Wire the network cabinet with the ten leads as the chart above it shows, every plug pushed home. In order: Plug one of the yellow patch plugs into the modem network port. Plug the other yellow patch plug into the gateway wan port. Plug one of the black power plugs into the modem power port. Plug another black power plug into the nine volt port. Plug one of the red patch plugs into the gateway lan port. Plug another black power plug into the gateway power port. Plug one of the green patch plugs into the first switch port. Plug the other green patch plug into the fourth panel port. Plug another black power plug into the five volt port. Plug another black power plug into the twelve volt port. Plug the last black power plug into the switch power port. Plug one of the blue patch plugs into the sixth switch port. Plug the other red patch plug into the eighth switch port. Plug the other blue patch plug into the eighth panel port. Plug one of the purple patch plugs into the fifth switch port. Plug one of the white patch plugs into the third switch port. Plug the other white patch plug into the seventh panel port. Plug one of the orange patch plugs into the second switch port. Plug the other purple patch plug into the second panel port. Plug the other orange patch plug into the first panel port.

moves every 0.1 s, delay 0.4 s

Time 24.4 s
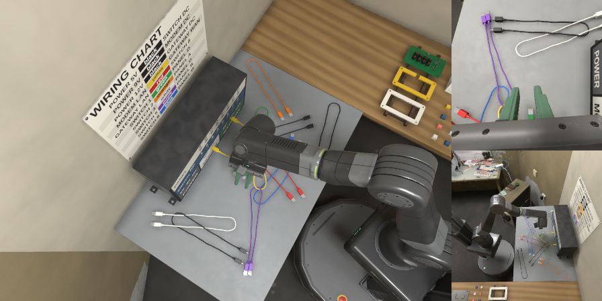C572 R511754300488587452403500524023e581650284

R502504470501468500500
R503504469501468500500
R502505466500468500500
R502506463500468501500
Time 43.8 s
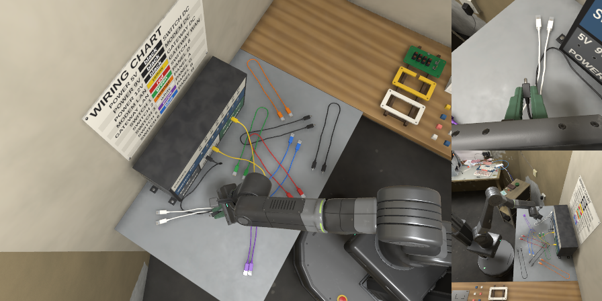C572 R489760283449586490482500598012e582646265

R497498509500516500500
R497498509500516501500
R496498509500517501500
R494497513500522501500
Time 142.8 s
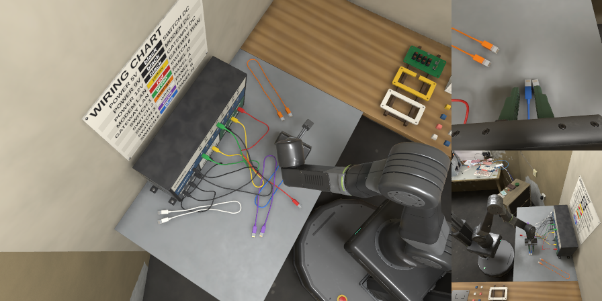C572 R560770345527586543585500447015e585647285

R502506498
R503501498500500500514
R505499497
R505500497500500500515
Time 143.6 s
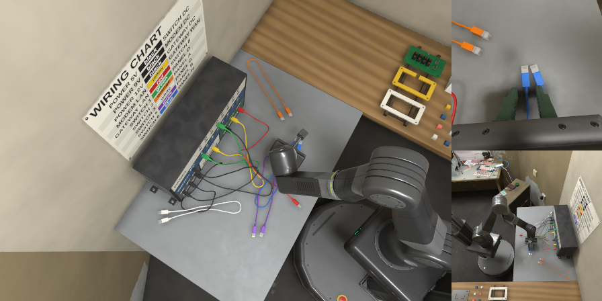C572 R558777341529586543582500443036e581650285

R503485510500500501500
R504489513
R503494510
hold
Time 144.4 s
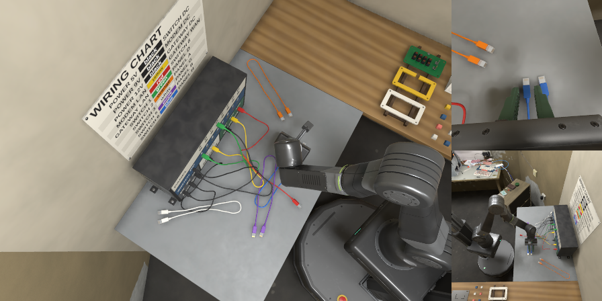C572 R560771345529586542582500443024e585647286

R501514500
R501512500500499500500
R501506499
R501502499
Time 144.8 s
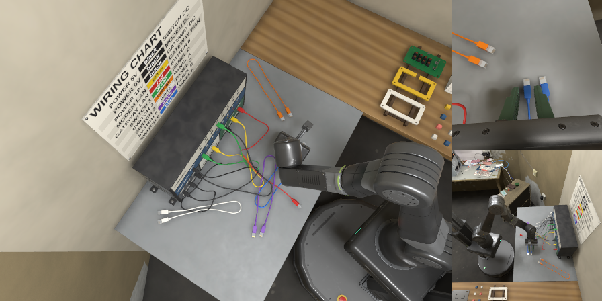C572 R560772345529586542582500443024e584649287

hold
R501499500500500500477
R501499500
hold
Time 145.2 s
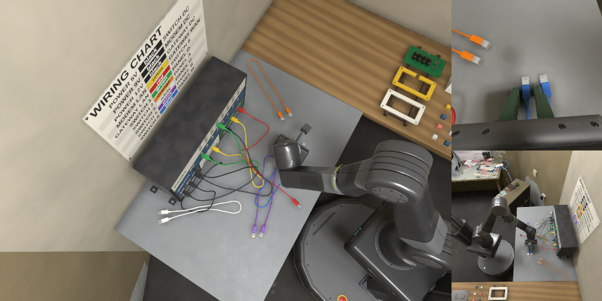C572 R560777345529586542583500444024e582650288

hold
hold
hold
R500490500
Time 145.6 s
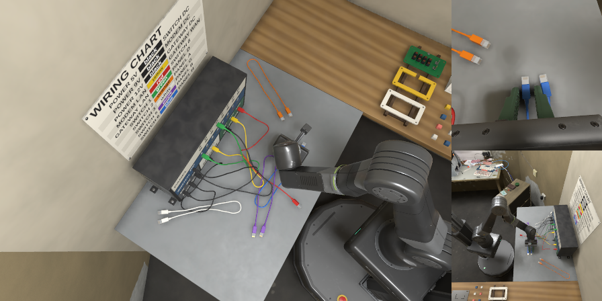C572 R560777345529586542583500444012e582650288

R499478500
R494465500
R488457501500496500500
R485461502500485500500
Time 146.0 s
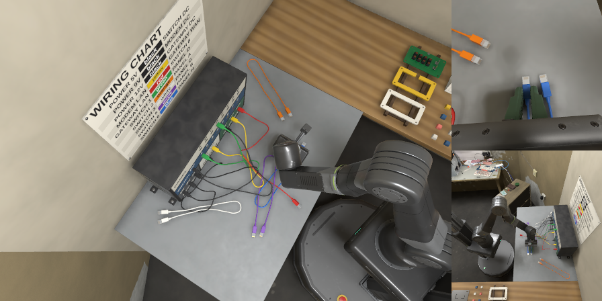C572 R560776345529586542583499444012e583650287

R484471502500474500500
R486479502501469500500
R488482502501468500500
R489484502500468500500
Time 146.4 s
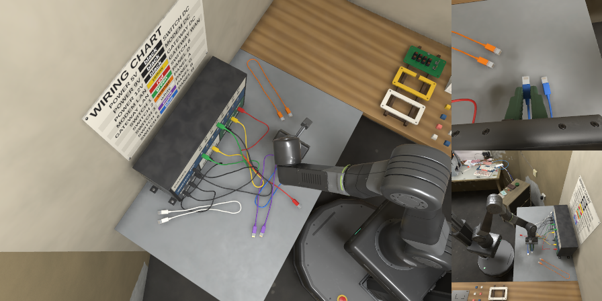C572 R556761346526586543586500448012e591643282

R489484502500467501500
R489485501500467501500
R490485501500469500500
R491487501500474500500
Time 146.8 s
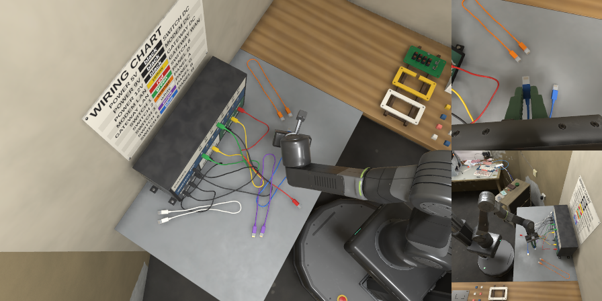C572 R550752347505586551600499491012e600637278

R492489501500480501500
R493490501501483501500
R491490501501484500500
R480487503500481499500
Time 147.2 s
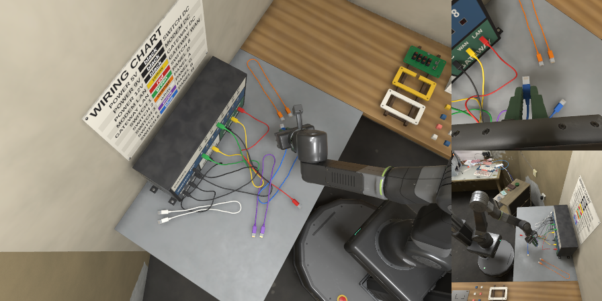C572 R545746347479586547591500541012e609634277

R466484505500478499500
R455492506500478500500
R451502506500479500500
R455508506500485500500
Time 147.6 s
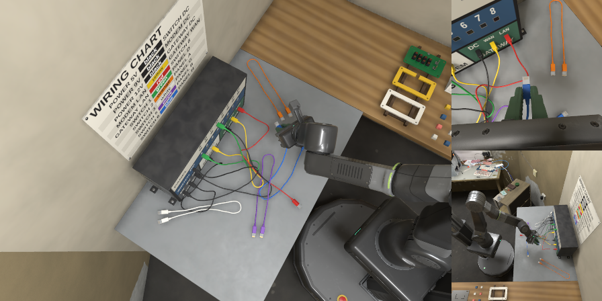C572 R540741348467585540577500563012e611633276

R464510506500491501500
R473513507500496501500
R479514509
R483511509
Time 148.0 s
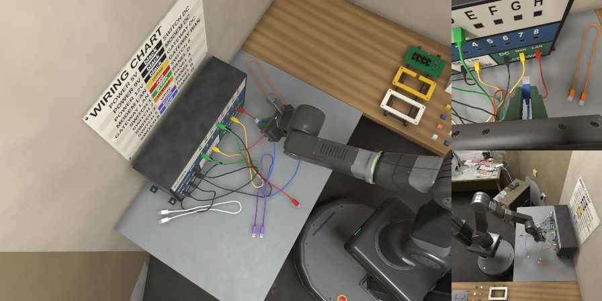C572 R522740351458586530558500582012e600638282

R487506508
R493501505
hold
hold
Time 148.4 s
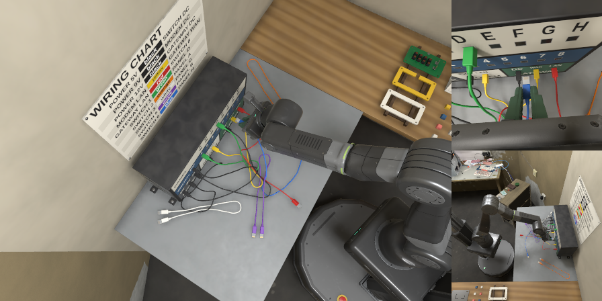C572 R510746355456586527553500585012e592644287

hold
R499500501500499500500
R496500502500498499500
R495499503
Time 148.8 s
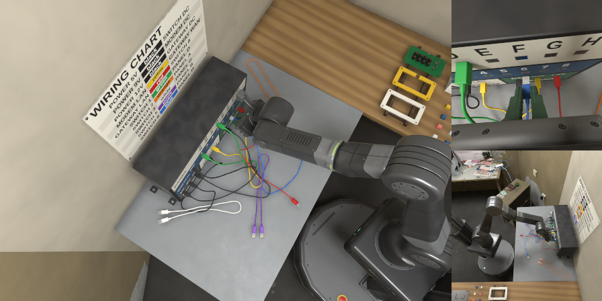C572 R507747356456585528553500585012e590645288

R495499504
R494499504
R493499504
R493499505
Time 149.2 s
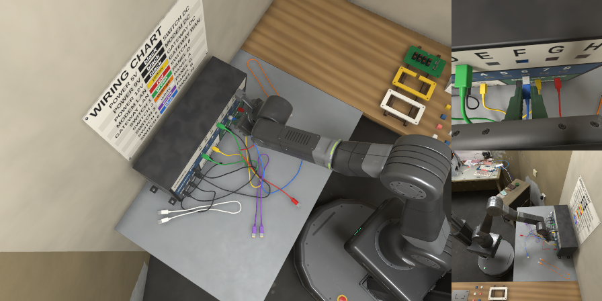C572 R506747357456586527552500585012e589646289

R493499505
R492500505
R492500505
hold
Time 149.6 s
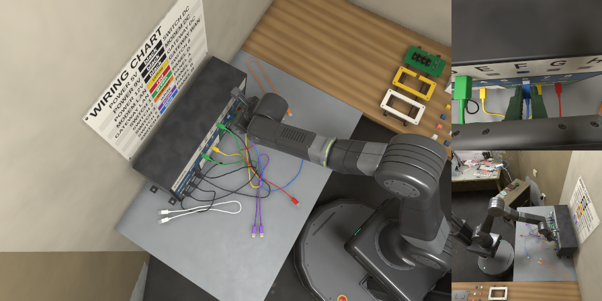C572 R504747359457586526552500585012e587648290

hold
R498500501
R502500499
hold
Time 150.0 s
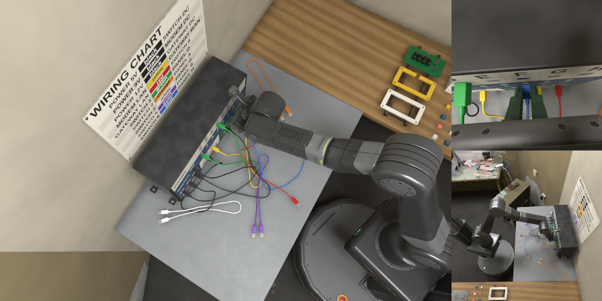C572 R503747359458587526552500585012e586649291

R502499499
hold
hold
hold
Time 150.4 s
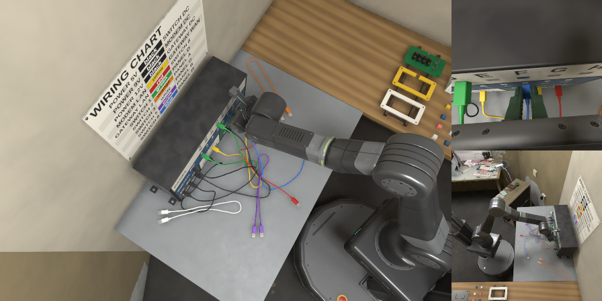C572 R503747359456586527552500585012e587648290

R502499499500500500511
hold
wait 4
R501498499
R505492497
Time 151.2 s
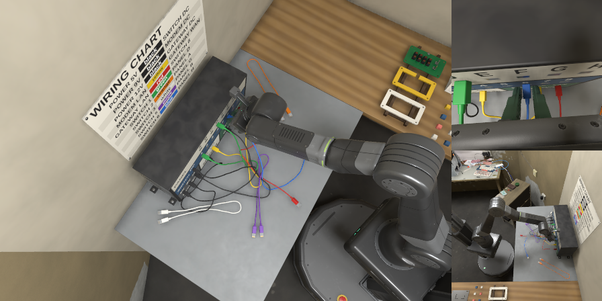C572 R503747359456586527552500585023e587648290

R511483493500499500500
R520475484500498500500
R527471476500495500500
R530474470500485500500
R530479469500476500500
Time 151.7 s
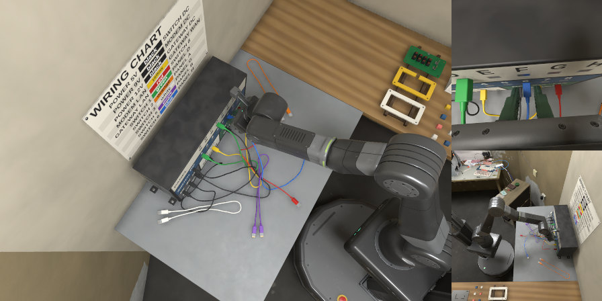C572 R504745358456586527552500586023e590646289

R528483472500470500500
R525484474499467500500
R523486475499467500500
R521487477500467500500
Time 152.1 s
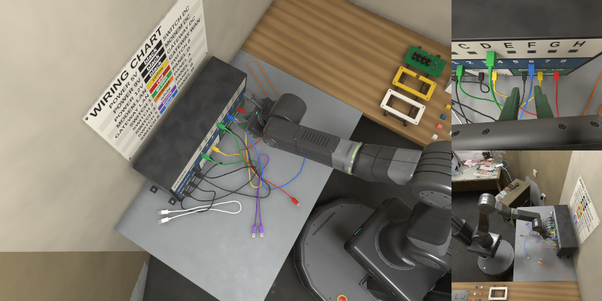C572 R517733346452586518533499594023e604636281

R520490478500466500500
R520492478499466500500
R520495478499467499500
R519498479500467499500
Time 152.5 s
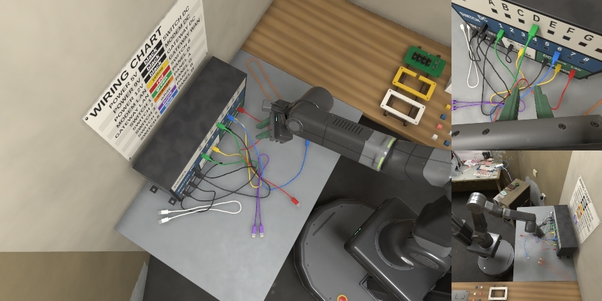C572 R525728336448586497492499600023e613633279

R518502479500467500500
R518504479499467500500
R517506480499467500500
R516509480500467500500
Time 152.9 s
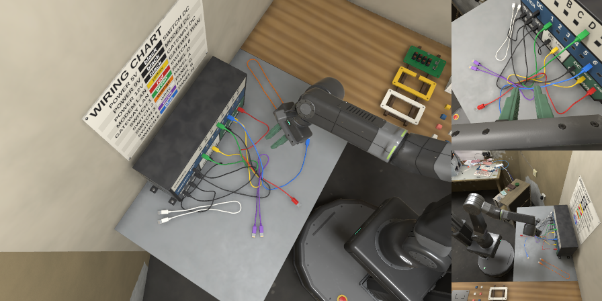C572 R534725327457586473446499584023e614633281

R515513480500467500500
R515515480500467499500
R514518482500467499500
R513519482500468500500
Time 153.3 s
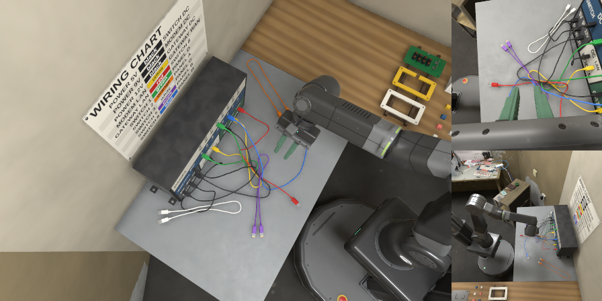C572 R541728319474586455413499549023e611634283

R513523483500468500500
R513525483500468500500
R512528482500468500500
R513530481500468500500
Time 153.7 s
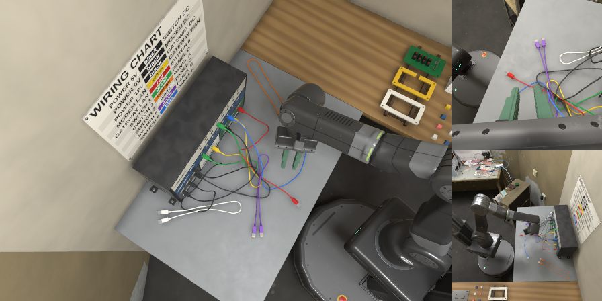C572 R547735310499586449400500502023e603637284

R514532480500471500500
R514533480500476500500
R513534482500485500500
R510535486500494500500
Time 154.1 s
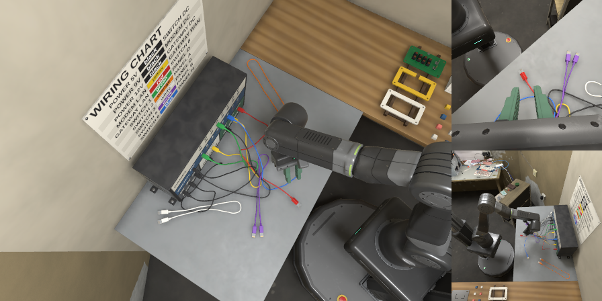C572 R552746303523586454411500455023e595641282

R506530492
R503522496501500500500
R502511499
hold
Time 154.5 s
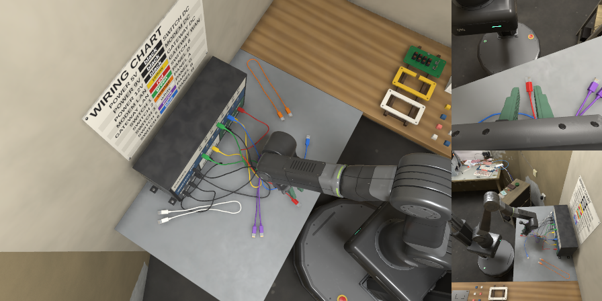C572 R557761295536585462428500431023e587644279

R501499500
hold
R501500499500500500484
R504505498500501501500
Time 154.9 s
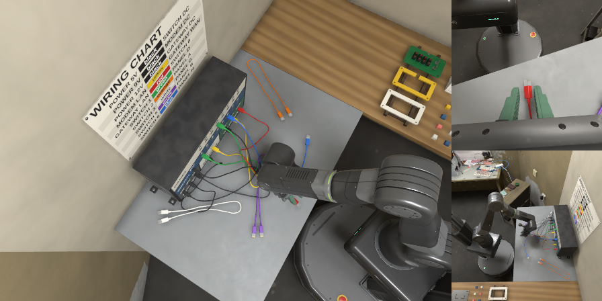C572 R558769293536586463428500430023e584647280

R507510497
R506509498
R503507499
R500504498
R499502497
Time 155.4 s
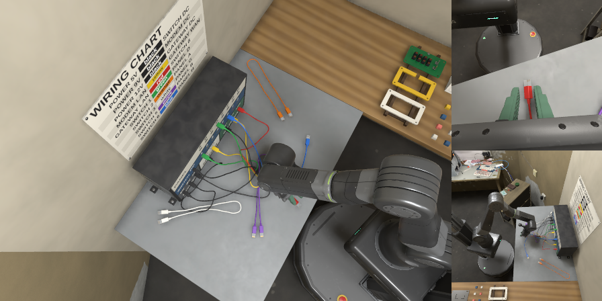C572 R559771293535586463428500431005e583647280

R499503497
R499503498
R499503498
R499501498
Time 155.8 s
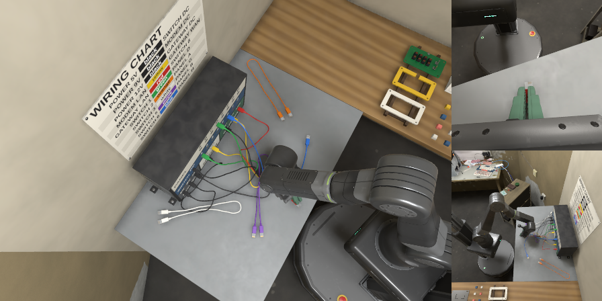C572 R559774292535586463427500431004e582648280

R500500498
hold
hold
hold
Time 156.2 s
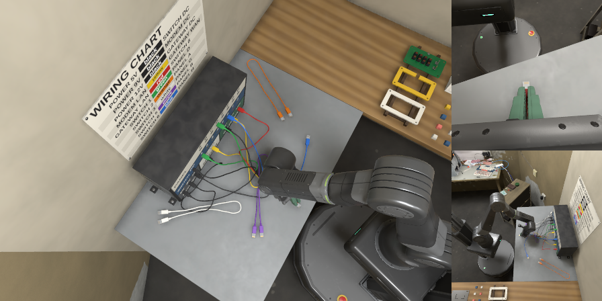C572 R558775291535586463428500431004e581649280

hold
R500497501499499500522
R500495502
R499498504500498500500
R499502505500498500509
R499505503
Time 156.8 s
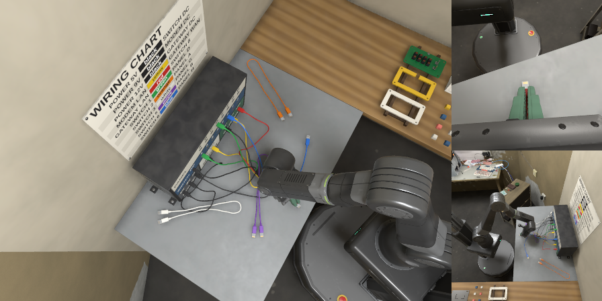C572 R558774291536586463428500430003e581649280

R500504501
R501502500
R501501500500500500497
R501502499
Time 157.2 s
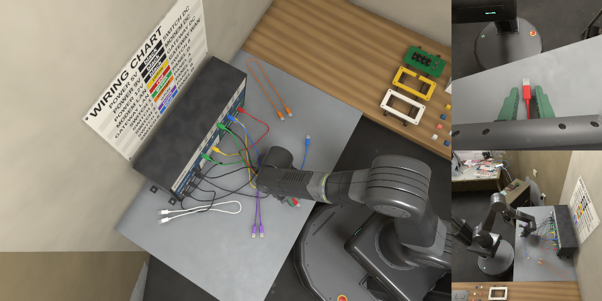C572 R557775293537585463429500429015e580650281

R500504499500500500494
R500505499500500500494
R500506498500500501494
R500505498
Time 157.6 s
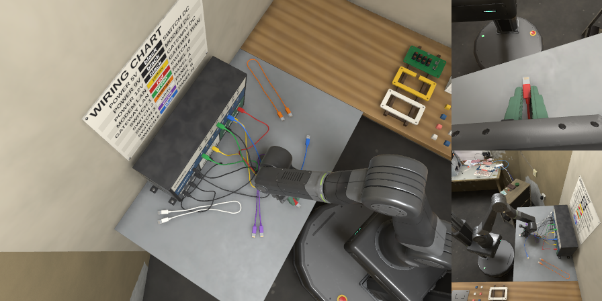C572 R557776293537585463429500429013e579650281

hold
hold
R501498504500502501500
R502492511500505501500
R504484523500510500500
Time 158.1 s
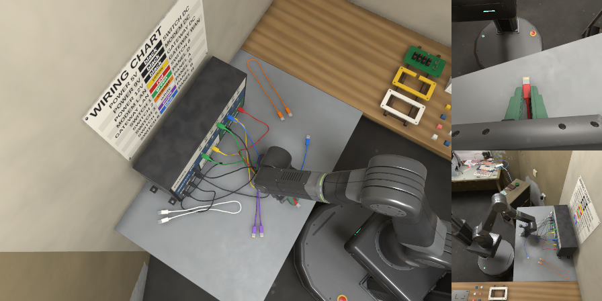C572 R557776293537585463430500429012e579651281

R505479531500514500500
R505483533500521500500
R504490529500527500500
R503494525500530500500
R503495521501531500500
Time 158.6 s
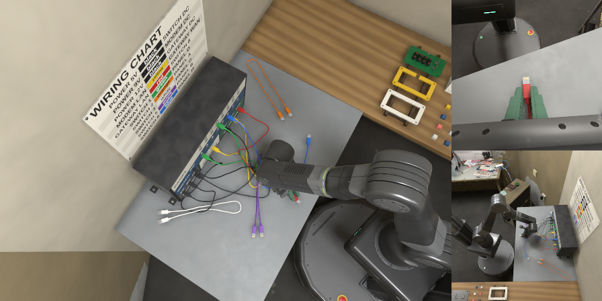C572 R558770301531585458421499439012e584648286

R502496518501532500500
R501496518500532500500
R501495520500531500500
R500494522500531500500
